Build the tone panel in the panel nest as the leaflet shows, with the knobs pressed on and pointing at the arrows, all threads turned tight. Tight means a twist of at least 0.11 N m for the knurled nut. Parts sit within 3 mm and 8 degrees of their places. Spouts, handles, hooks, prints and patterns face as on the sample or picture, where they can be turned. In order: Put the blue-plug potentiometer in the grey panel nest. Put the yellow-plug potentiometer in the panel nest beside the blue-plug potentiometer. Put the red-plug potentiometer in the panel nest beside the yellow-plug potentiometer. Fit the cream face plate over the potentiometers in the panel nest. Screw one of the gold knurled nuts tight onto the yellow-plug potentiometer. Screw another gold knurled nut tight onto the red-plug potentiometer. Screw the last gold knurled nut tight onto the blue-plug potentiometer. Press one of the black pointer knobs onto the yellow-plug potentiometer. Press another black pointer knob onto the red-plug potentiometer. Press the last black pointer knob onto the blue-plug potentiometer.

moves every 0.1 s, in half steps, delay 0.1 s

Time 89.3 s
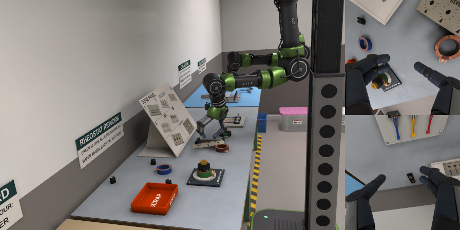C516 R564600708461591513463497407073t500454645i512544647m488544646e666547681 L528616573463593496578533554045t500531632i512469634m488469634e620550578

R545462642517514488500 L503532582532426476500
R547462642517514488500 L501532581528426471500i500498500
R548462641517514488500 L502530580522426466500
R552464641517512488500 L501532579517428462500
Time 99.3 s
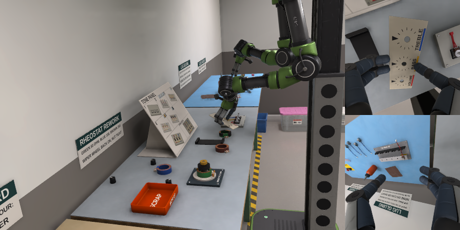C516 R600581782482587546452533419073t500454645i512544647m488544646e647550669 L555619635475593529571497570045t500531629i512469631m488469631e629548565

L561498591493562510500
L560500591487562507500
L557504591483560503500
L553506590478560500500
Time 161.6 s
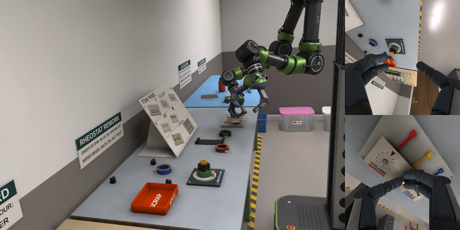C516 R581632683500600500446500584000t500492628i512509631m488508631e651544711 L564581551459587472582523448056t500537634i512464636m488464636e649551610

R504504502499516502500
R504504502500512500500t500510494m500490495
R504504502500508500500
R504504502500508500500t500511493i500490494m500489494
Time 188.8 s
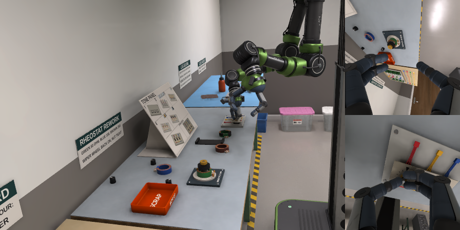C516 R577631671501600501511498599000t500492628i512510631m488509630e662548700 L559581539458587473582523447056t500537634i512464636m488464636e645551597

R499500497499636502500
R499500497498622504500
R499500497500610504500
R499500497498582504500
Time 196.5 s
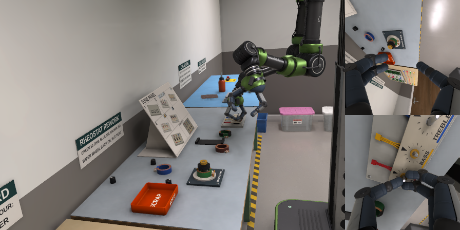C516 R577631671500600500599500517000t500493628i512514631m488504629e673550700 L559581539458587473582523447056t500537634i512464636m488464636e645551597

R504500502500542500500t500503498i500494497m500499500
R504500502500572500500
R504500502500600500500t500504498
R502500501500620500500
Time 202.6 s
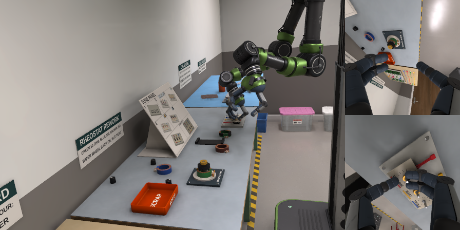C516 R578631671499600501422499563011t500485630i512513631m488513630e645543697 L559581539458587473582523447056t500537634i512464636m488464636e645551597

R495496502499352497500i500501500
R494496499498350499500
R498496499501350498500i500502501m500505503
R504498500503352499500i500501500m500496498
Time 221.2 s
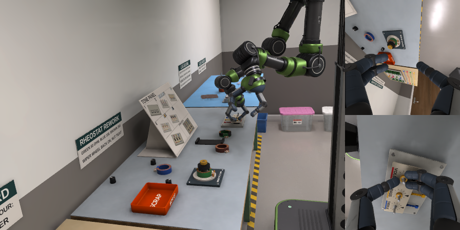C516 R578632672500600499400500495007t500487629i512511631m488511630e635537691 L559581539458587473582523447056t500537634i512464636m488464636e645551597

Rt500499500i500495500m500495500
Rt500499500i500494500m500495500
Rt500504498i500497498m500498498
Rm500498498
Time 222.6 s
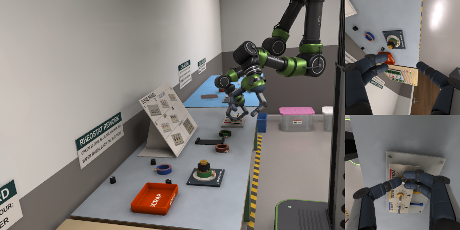C516 R578632672500600500401500511001t500490629i512509631m488509631e636537692 L559581539458587473582523447056t500537634i512464636m488464636e645551597

R504504502500530500500
R504502502500524500500
R504502502498520499500
R504504502498518499500
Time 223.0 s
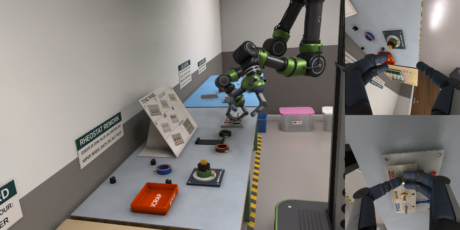C516 R578632672500600500404500529002t500490629i512509631m488509631e637539693 L559581539458587473582523447056t500537634i512464636m488464636e645551597

R504504502500518500500
R504504502500518500500
R504504500500518500500
R504504502500518500500
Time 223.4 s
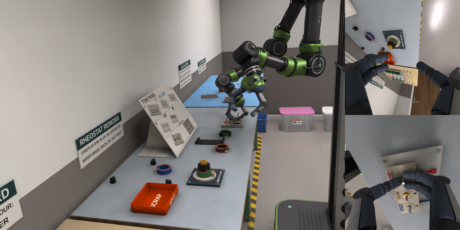C516 R578632672500600500408500539002t500490629i512509631m488509631e638539694 L559581539458587473582523447056t500537634i512464636m488464636e645551597

R504504502500518500500
R504504502500520500500
R504504502500520500500
R504504502500520500500
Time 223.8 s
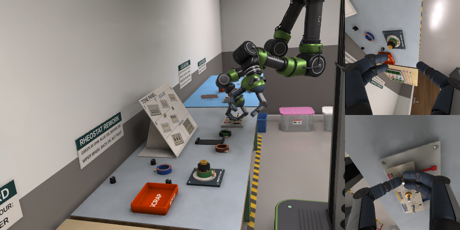C516 R578632672500600500413500549002t500490629i512509631m488509631e640540695 L559581539458587473582523447056t500537634i512464636m488464636e645551597

R504504502500518500500
R504504500500518500500
R504504500500518500500
R504504502500518500500
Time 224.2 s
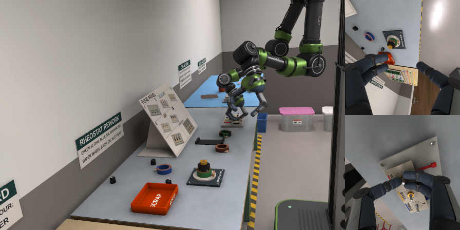C516 R578632672500600500419500558002t500490629i512509631m488509631e641541696 L559581539458587473582523447056t500537634i512464636m488464636e645551597

R504504502500518500500
R504504502500518500500
R504504502500518500500
R504504502500520500500
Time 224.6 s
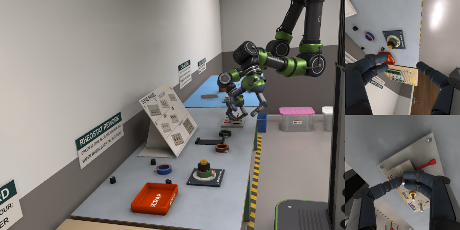C516 R578632672500600500425500566002t500490629i512509631m488509631e643542696 L559581539458587473582523447056t500537634i512464636m488464636e645551597

R504504502500520500500
R504504502500518500500
R504504502499518502500
R504504500499520502500
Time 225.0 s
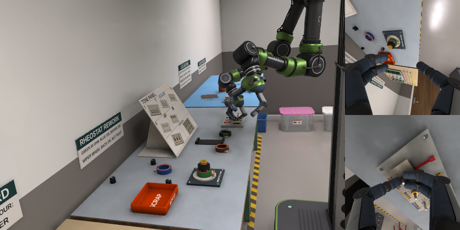C516 R578632672500600500433500574002t500490629i512509631m488509631e644542697 L559581539458587473582523447056t500537634i512464636m488464636e645551597

R504504500500526500500
R504504502498530499500
R504504502498534499500
R504504502500536500500
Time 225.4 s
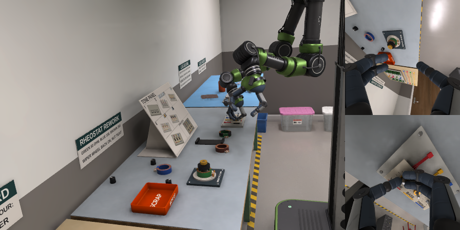C516 R578632672500600500444500583002t500490629i512509631m488509631e647544698 L559581539458587473582523447056t500537634i512464636m488464636e645551597

R504504502500538500500
R504504502500538500500
R504504502500538500500
R504504502500538500500
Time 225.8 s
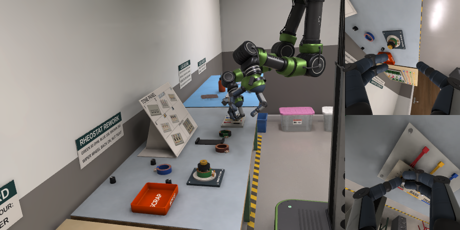C516 R578632672500600499462501593002t500490629i512508631m488509631e651545699 L559581539458587473582523447056t500537634i512464636m488464636e645551597

R504504502500538500500
R504504502500538500500
R504504502500538500500
R504504502500538500500
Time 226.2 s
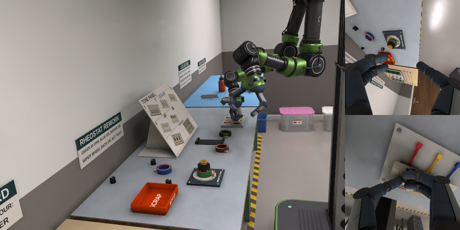C516 R578632672500600500486500599001t500490629i512508631m488510631e656547700 L559581539458587473582523447056t500537634i512464636m488464636e645551597

R504504500500538500500
R504504500500538500500
R504504500500538500500
R504504502500538500500
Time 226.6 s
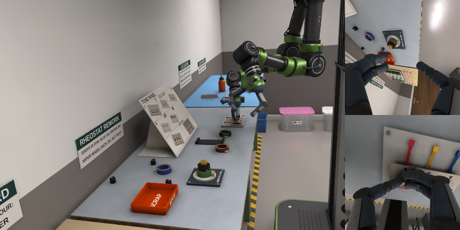C516 R577632672500600500505500600001t500491628i512508630m488510631e659548700 L559581539458587473582523447056t500537634i512464636m488464636e645551597

R504504502500538500500
R504504502500538500500
R504504500499538502500
R504504500499538502500
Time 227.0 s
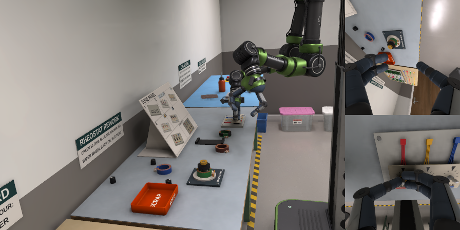C516 R577632672500600500527500596000t500491628i512507630m488510631e663549700 L559581539458587473582523447056t500537634i512464636m488464636e645551597

R504504500500538500500t500503499
R504504500500538500500i500498499m500495497
R504504502500538500500t500504498m500494497
R504504502500538500500
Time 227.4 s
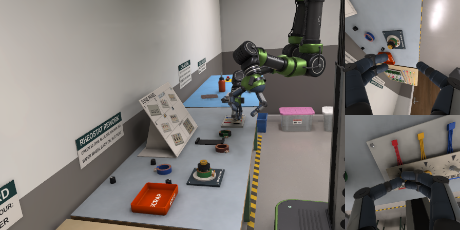C516 R577632672500600500550500587000t500492628i512506629m488510631e668550701 L559581539458587473582523447056t500537634i512464636m488464636e645551597

R504504502500538500500
R504504500500538500500t500505497i500497499m500493496
R504504500500538500500
R504504502500538500500
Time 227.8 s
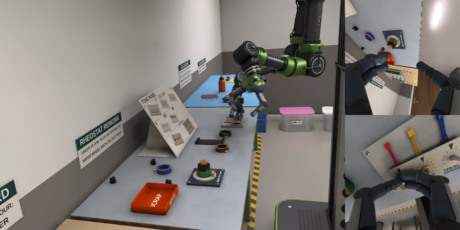C516 R577632672500600500565500576000t500492628i512506629m488510631e670550701 L559581539458587473582523447056t500537634i512464636m488464636e645551597

R504504502500538500500t500507496i500496498m500492495
R504504500500538500500
R504504500500530500500
R504504500500522500500t500508495i500495497m500490494
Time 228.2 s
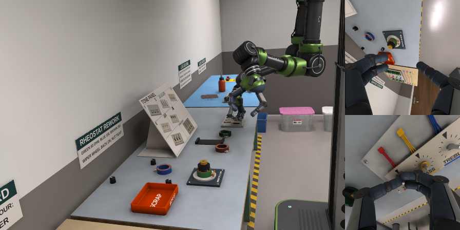C516 R577632672500600500580500560000t500492628i512506629m488510631e672550701 L559581539458587473582523447056t500537634i512464636m488464636e645551597

R504504502500516500500
R504504500500514500500
R504504500500514500500t500509494i500494497
R504504500500514500500
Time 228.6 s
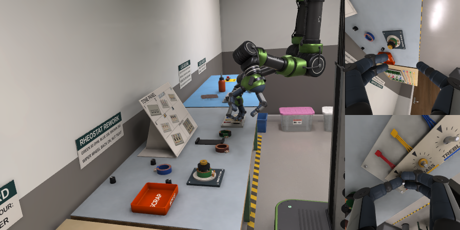C516 R577632672500600500587501549000t500492627i512506629m488510631e673550701 L559581539458587473582523447056t500537634i512464636m488464636e645551597

R504504500498512499500t500510494i500493497m500490494
R504504500498510499500
R504504500500510500500t500511493i500492496m500489494
R504504500501510498500
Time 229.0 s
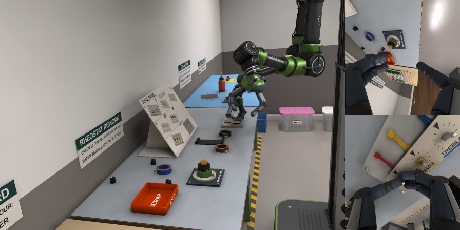C516 R577632672500600499590501544000t500492627i512506629m488509631e673550701 L559581539458587473582523447056t500537634i512464636m488464636e645551597

R504504500501510498500t500512492m500488493
R504504500500508500500
R506504501500506500500t500513491i500491495
hold
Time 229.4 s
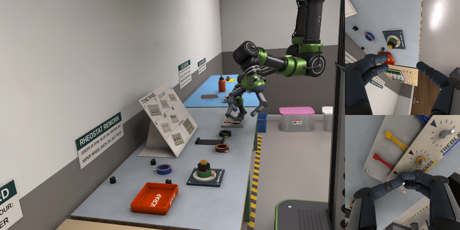C516 R577632672500600499592500540000t500492627i512506629m488509631e673550700 L559581539458587473582523447056t500537634i512464636m488464636e645551597

hold
hold
R506502501t500507496i500495498m500493497
R506500501t500499500i500499500m500499500
Rt500498500i500502500m500502500
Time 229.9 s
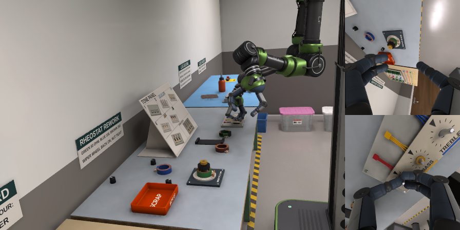C516 R577632672500600499592501539000t500492628i512506629m488509631e673550700 L559581539458587473582523447056t500537634i512464636m488464636e645551597

Rt500497500i500503500m500503500
Rt500496500i500505500m500505500
hold
Ri500505501m500504500
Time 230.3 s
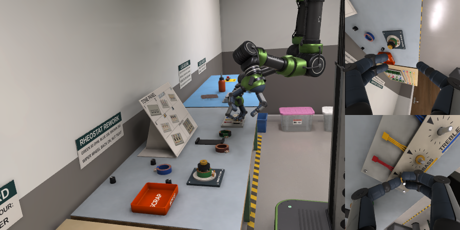C516 R577632672500600499592500538004t500488627i512507628m488512630e673550701 L559581539458587473582523447056t500537634i512464636m488464636e645551597

Ri500505501
R502498501i500504501m500501500
Rt500499501i500503501
R502496501
R502494501500496500500t500498502i500501501
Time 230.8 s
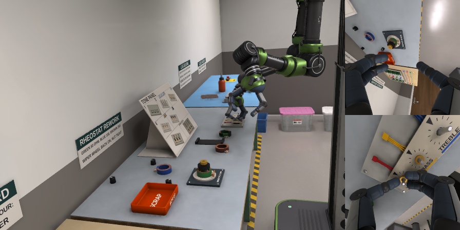C516 R577632672500600499592500538010t500487628i512513629m488515631e673550701 L559581539458587473582523447056t500537634i512464636m488464636e645551597

R502494501500468500500
R502496501500436500500
R502496501500410500500
R503496499499390502500
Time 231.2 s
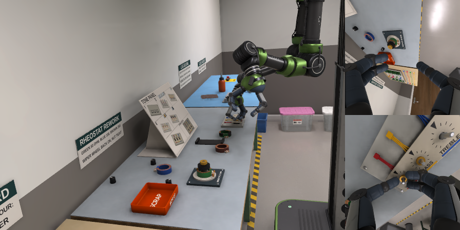C516 R578632672501600500586499552012t500485629i512514630m488515631e673550701 L559581539458587473582523447056t500537634i512464636m488464636e645551597

R501496498499374502500
R500498500499362502500
R500500500497360501500i500502501
R500502500497396501500
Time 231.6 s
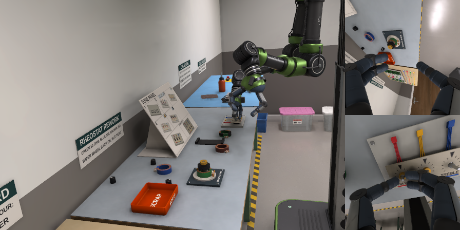C516 R578631672500600501533499595011t500485629i512513630m488515631e665549700 L559581539458587473582523447056t500537634i512464636m488464636e645551597

R502504501498442499500
hold
hold
hold
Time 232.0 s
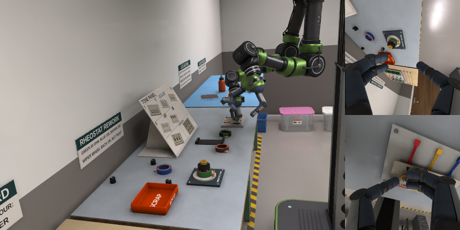C516 R578632671500600500487500599012t500485629i512515631m488513630e656547700 L559581539458587473582523447056t500537634i512464636m488464636e645551597

hold
hold
Rt500503500i500497500m500498501
R503502504499500502500t500505500i500495500m500496501
Rt500505500i500495500m500496500
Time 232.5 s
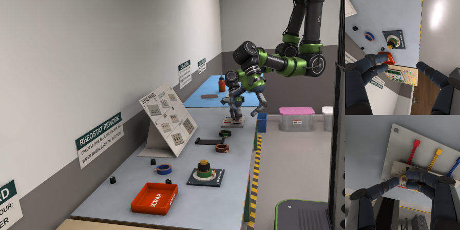C516 R578632672500600500487500599011t500486629i512514631m488513630e656547700 L559581539458587473582523447056t500537634i512464636m488464636e645551597

Rt500505500i500495500m500495500
Rt500499500i500499500m500495500
Rt500501500i500499499m500498500
Rt500504497i500496497m500499498
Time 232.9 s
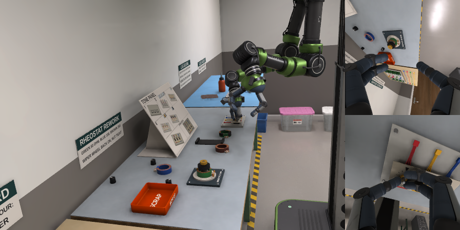C516 R578632672500600500487500599003t500489630i512511632m488507631e656547700 L559581539458587473582523447056t500537634i512464636m488464636e645551597

Ri500497498
Ri500496498m500499499
R502500501t500503499
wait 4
R501502503
hold
hold
hold
R502502501500502500500
R502502501500504500500
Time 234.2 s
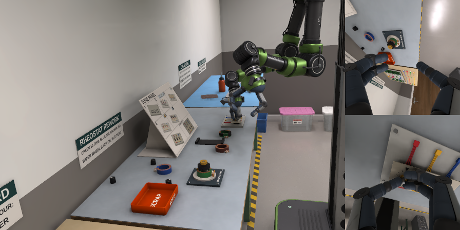C516 R577632672500600500487500599001t500491628i512511631m488507630e656547700 L559581539458587473582523447056t500537634i512464636m488464636e645551597

R502502501500508500500
R502502501500512500500
R502502501500516500500
R504504502500518500500
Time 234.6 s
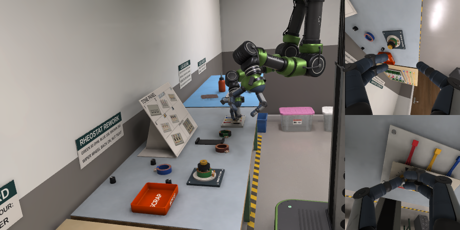C516 R577632672500600500492500600001t500491628i512511631m488508630e657547700 L559581539458587473582523447056t500537634i512464636m488464636e645551597

R504504502500518500500
R504504502500518500500
R504504502500518500500
R504504502500520500500
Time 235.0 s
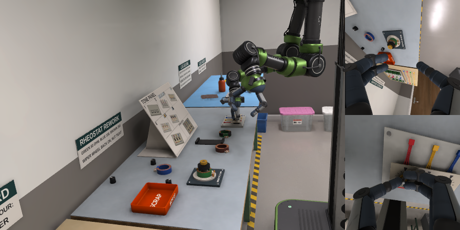C516 R577632672500600500502500600001t500491628i512510631m488508630e658548700 L559581539458587473582523447056t500537634i512464636m488464636e645551597

R504504502500520500500
R504504502500520500500
R504504500500518500500
R504504500500518500500
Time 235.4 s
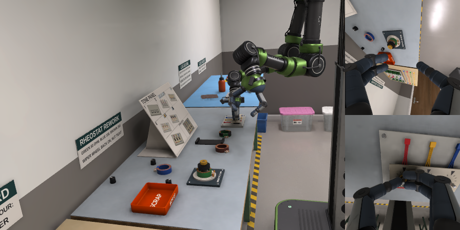C516 R577632672500600499514501599000t500491628i512509631m488508630e661548700 L559581539458587473582523447056t500537634i512464636m488464636e645551597

R504502502500518500500
R504502502500518500500
R504504502500520500500
R504504502500520500500
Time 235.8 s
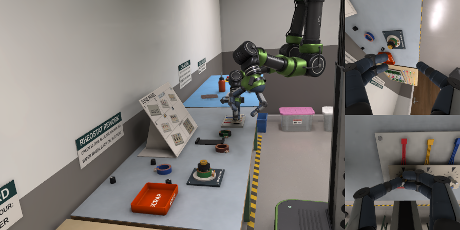C516 R577632672500600499523501597000t500492628i512509631m488509630e662549700 L559581539458587473582523447056t500537634i512464636m488464636e645551597

R504504502500520500500
R504504502500518500500
R504504502500518500500
R504504502500518500500
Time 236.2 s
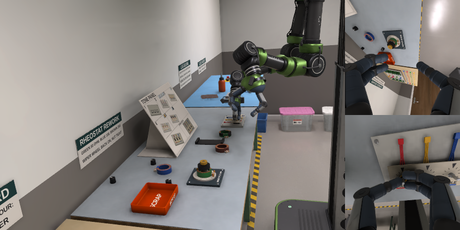C516 R577632672500600499533501594000t500492628i512508630m488509630e664549700 L559581539458587473582523447056t500537634i512464636m488464636e645551597

R504504502500520500500
R504504502500520500500
R504504502500520500500t500503499m500496498
R504504502500518500500
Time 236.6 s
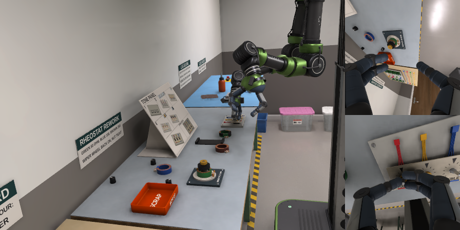C516 R577632672500600499543501590000t500492628i512508630m488510630e666549701 L559581539458587473582523447056t500537634i512464636m488464636e645551597

R505504503502518501500
R505502503502518501500t500504499i500499499m500494498
R505502503500520500500
R505504503500518500500t500505498i500498498m500493497
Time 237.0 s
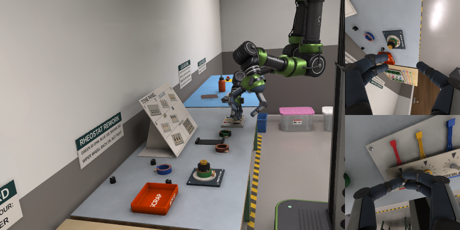C516 R577632672500600499552501585000t500492628i512507630m488510630e667550701 L559581539458587473582523447056t500537634i512464636m488464636e645551597

R505504503500516500500i500497497
R505504503500514500500t500506497
R505504503500514500500
R505504503500514500500t500507496i500496496m500492496
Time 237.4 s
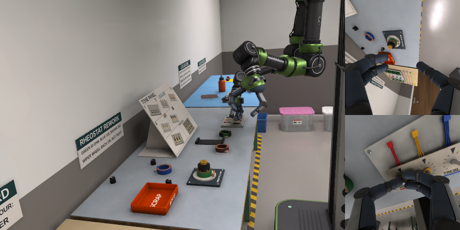C516 R577632672500600499560501580000t500492628i512507631m488510630e668550701 L559581539458587473582523447056t500537634i512464636m488464636e645551597

R505504503500514500500
R505504503500522500500
R505504503500530500500t500508495i500495496m500490496
R505504503500536500500
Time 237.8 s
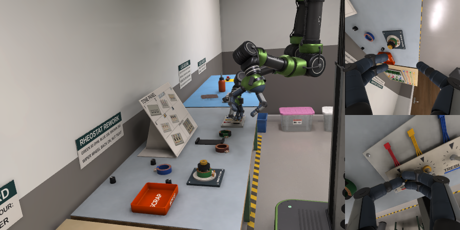C516 R577632672500600499567501574000t500492627i512507630m488510630e670550701 L559581539458587473582523447056t500537634i512464636m488464636e645551597

R505504503500538500500t500509494i500494495m500490495
R505504503500538500500
R505504503500538500500
R505502503500538500500t500511494i500493495m500488494
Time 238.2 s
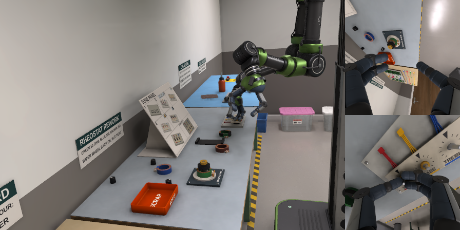C516 R577632672500600499581501558000t500492627i512506630m488510631e672550701 L559581539458587473582523447056t500537634i512464636m488464636e645551597

R504502502500536500500
R504502502500530500500
R504504502500520500500t500512492i500494495m500487492
R505504503500512500500
